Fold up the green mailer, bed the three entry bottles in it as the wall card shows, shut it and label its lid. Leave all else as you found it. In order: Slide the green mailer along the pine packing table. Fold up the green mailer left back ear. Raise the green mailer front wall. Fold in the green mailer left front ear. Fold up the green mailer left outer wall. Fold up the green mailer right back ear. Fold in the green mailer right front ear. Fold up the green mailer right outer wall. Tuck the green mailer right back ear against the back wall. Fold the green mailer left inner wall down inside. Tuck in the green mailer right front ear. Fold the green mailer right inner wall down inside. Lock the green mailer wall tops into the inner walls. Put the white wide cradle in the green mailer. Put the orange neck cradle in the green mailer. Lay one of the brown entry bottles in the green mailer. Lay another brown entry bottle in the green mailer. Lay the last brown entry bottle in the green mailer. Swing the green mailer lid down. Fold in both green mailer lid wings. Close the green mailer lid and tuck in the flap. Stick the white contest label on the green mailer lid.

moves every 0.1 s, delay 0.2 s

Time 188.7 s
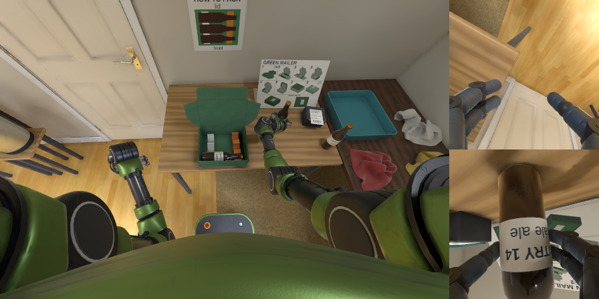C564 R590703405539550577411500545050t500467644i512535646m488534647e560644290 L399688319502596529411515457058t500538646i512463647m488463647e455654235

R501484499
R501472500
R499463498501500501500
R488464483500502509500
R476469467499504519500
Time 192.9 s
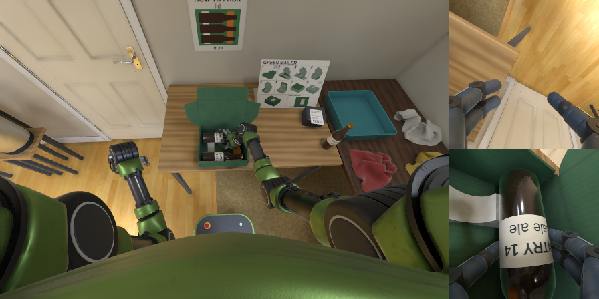C564 R497716376438559552498433574050t500467645i512535646m488534647e554648280 L399688319502596529411515457058t500538646i512463647m488463647e455654235

Rt500498500i500502500m500502500
Rt500498500i500504500m500504500
Rt500498500i500505500m500504500
Rt500494500i500506500m500506500
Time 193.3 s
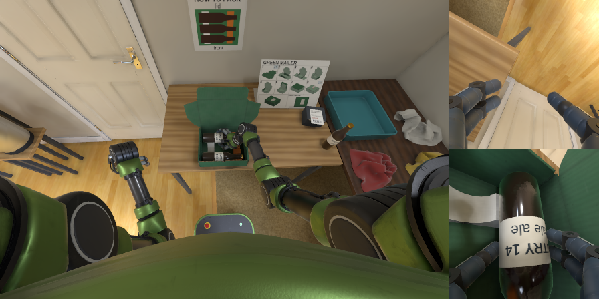C564 R497716377438559552498433574056t500463645i512536647m488536647e554648280 L399688319502596530411515457058t500538646i512463647m488463647e455654235

Rt500493501i500504500
Rt500496501
hold
hold
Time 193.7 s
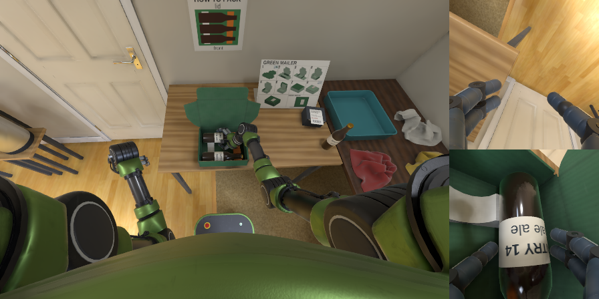C564 R497716377438559552498433574066t500458646i512542647m488541647e554648280 L399688319502596530411515457058t500538646i512463647m488463647e455654235

hold
R508495494t500490500i500508500m500508500
R515488489t500485499i500510500m500511500
R522478483t500485499i500509500m500509500
R525471479t500492499
R527466478500500500500t500501500
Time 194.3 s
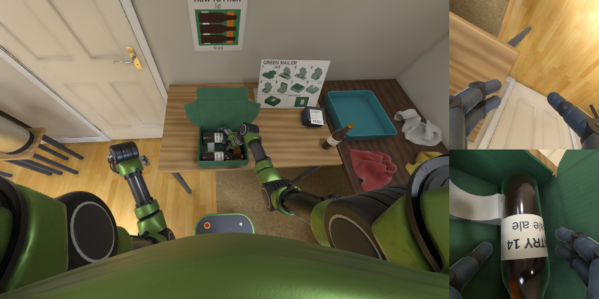C564 R501711373438559552498433574090t500444645i512551647m488551647e556650275 L399688319502596529411515457058t500538646i512463647m488463647e455654235

R528465479501498499500
R529468491504490494500
R530473505508482488500
R531478516510475484500t500501500
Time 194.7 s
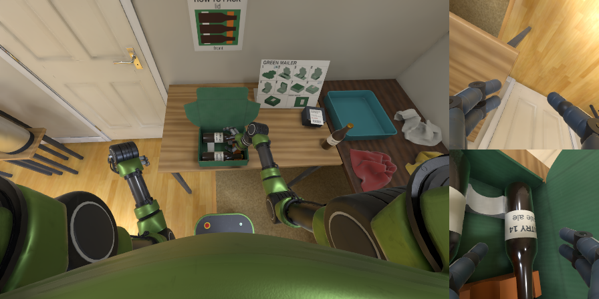C564 R510700368437560550492431572089t500446645i512552647m488552647e559653267 L399688319502596530411515457058t500538646i512463647m488463647e455654236

R532481520511472482500
R534482520510471481500
R536484517509471480500
R539488515507471480500
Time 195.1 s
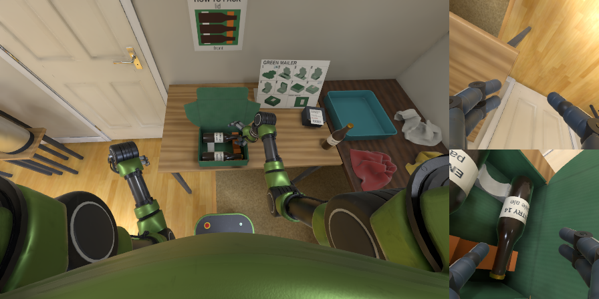C564 R520693373436568537457429555088t500446645i512552647m488552647e560650275 L399688319502596529411515457058t500538646i512463647m488463647e455654235

R541492513505471479500
R543496511503471479500
R545499510502471478500
R547501508500472478500
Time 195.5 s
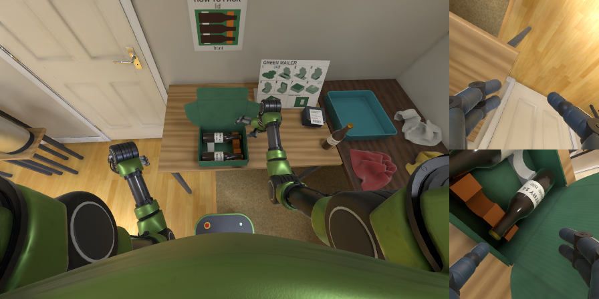C564 R532691377442578523429438534088t500447645i512552647m488552647e560647285 L399688319502596530411515457058t500538646i512463647m488463647e455654235

R548503505498472477500
R549505502496473476500
R550506501494473476500
R550507500493474476500
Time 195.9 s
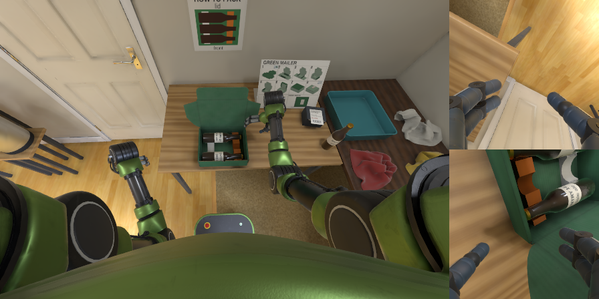C564 R548692379459591506409459508088t500447645i512552647m488552647e561643291 L399688319502596529411515457058t500538646i512463647m488463647e455654235

R551508499492474476500
R551509498492475476500
R552509497491475475500
R552510496490475475500
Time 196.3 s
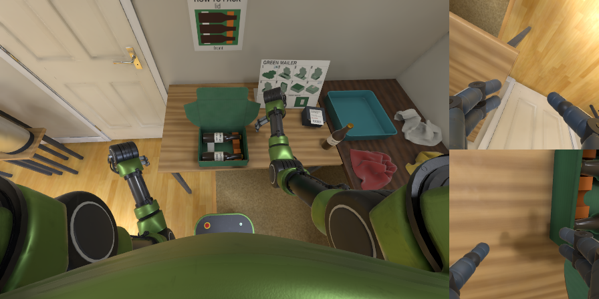C564 R565694379486598489403485481088t500447645i512552647m488552647e562641295 L399688319502596529411515457058t500538646i512463647m488463647e455654235

R552510495490475475500
R552510495489475476500
R552511494489476476500
R552511494488476476500
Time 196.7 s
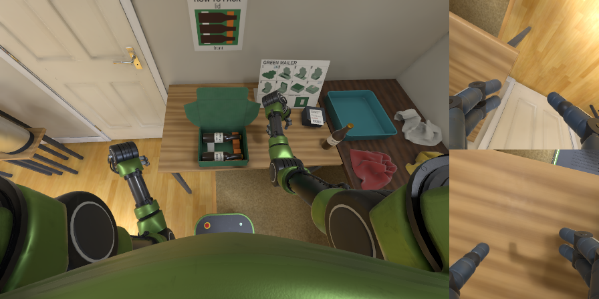C564 R586697377523595477413509451088t500447645i512552647m488552647e562641295 L399688319502596529411515457058t500538646i512463647m488463647e455654235

R552511493488476475500
R552510493488475476500
R552510493488475476500
R551509492487476476500
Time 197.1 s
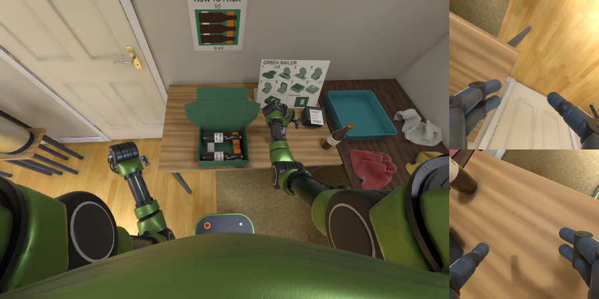C564 R601699375551582475431521430088t500447645i512552647m488552647e563643292 L399688319502596529411515457058t500538646i512463647m488463647e455654235

R552509492487476476500
R551508491486476477500
R551508491485476478500
R550507491484476478500
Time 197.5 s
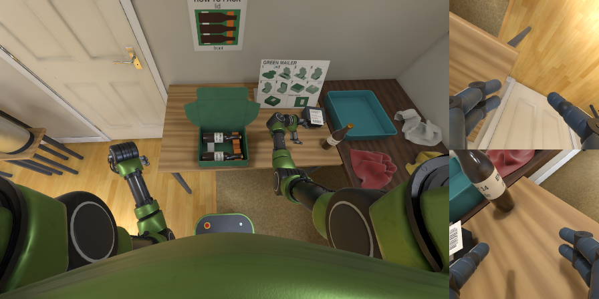C564 R619701373577561481460523411088t500447645i512552647m488552647e566646286 L399688319502596529411515457058t500538646i512463647m488463647e455654235

R550506491484476478500
R550504490483476479500
R547504490483477481500
R534504492487484487500
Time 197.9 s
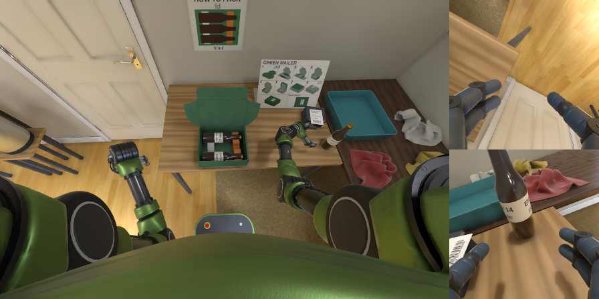C564 R636701371593537495490511401088t500447645i512552647m488552647e569648280 L399688319502596530411515457058t500538646i512463647m488463647e455654235

R518504496493491493500
hold
R502502500
hold
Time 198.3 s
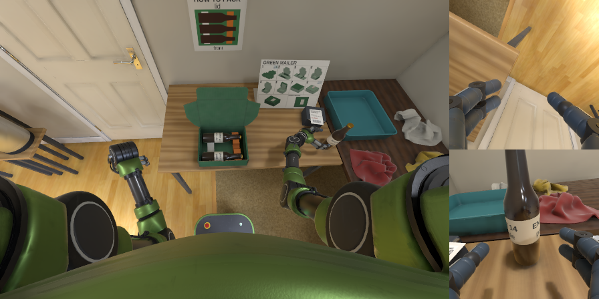C564 R644701370596526505505500400088t500447645i512552647m488552647e571650276 L399688319502596529411515457058t500538646i512463647m488463647e455654235

hold
R521503501
R538504503
R548504504
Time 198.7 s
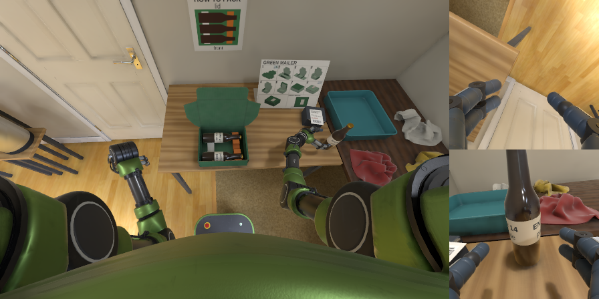C564 R647701369596526505505500400088t500447645i512552647m488552647e572650276 L399688319502596530411515457058t500538646i512463647m488463647e455654235

R544505504
R529505502
R516504501
R506504500500500500500
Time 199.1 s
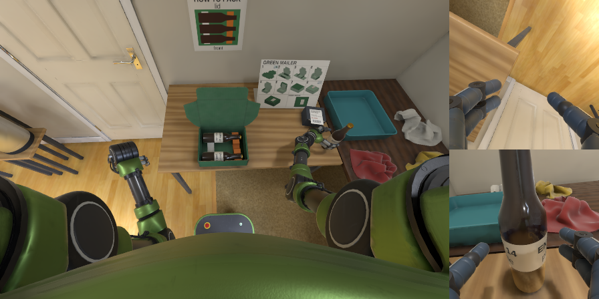C564 R659701370596526505505500400088t500447645i512552647m488552647e578646282 L399688319502596529411515457058t500538646i512463647m488463647e454654235

hold
hold
hold
hold
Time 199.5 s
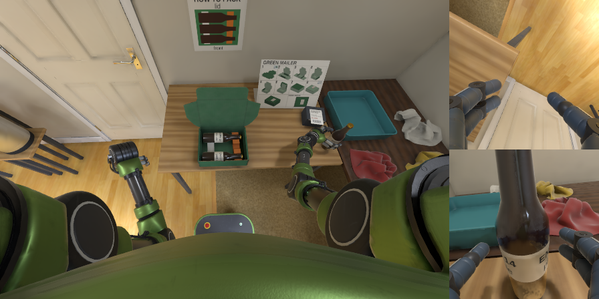C564 R660701370596526505505500400088t500447645i512552647m488552647e579646282 L399688319502596529411515457058t500538646i512463647m488463647e455654235

hold
hold
R502504501
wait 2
Rt500509500i500492500m500492500
Rt500513500i500488500m500488500
Rt500513500i500488500m500488500
Rt500513500i500488500m500488500
